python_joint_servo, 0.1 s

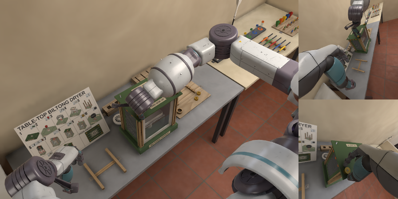R joints 95 8 -99 99 60 -109 134, 605 123 299, 0 -1 -100, 71 -71 1, 8, tips 5 37 153, 39 75 155, 9 56 87. L joints 55 105 -50 114 122 -54 -41, 457 520 439, 0 0 -100, -70 71 0, 77, tips 21 -9 154, 30 -106 155, 6 -107 154. Torso joints 563. Base. Camera 11 572 1241, 50 -43 -75, -65 -76 0
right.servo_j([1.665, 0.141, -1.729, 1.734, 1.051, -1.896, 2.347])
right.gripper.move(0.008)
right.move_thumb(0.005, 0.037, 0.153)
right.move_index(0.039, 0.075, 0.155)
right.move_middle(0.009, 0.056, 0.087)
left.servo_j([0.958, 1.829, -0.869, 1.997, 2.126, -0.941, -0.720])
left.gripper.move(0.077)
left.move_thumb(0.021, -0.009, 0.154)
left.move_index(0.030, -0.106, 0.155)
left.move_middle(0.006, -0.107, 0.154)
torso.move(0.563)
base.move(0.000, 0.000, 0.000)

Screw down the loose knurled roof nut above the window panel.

right.servo_j([1.665, 0.141, -1.729, 1.733, 1.051, -1.895, 2.347])
right.gripper.move(0.000)
right.move_thumb(0.008, 0.047, 0.153)
right.move_index(0.038, 0.066, 0.154)
right.move_middle(0.009, 0.056, 0.086)
